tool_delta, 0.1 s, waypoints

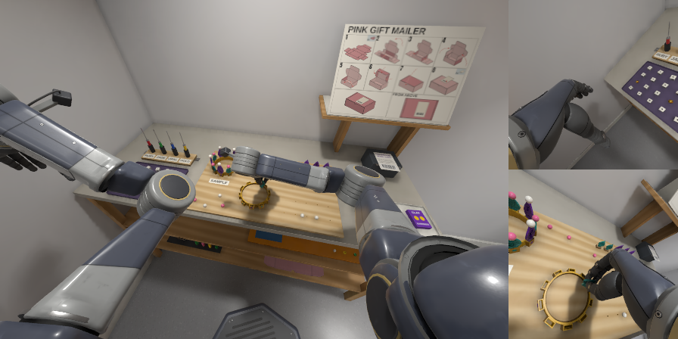R 31 505 438, 0 100 4, 56 -4 83, 0, tips 15 37 124, 24 51 125, 5 51 125, -10 40 61, -21 40 55. L -508 315 313, 0 100 -1, 89 0 -45, 96, tips 15 12 123, 21 -106 124, 4 -106 125, -13 -107 122, -28 -104 102. Base. Camera 594, 0 71 70, 100 0 0

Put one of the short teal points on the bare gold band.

R522439502499500522500t502516494i498491496m500492496r500500498l500500498 L500500500 B500499500
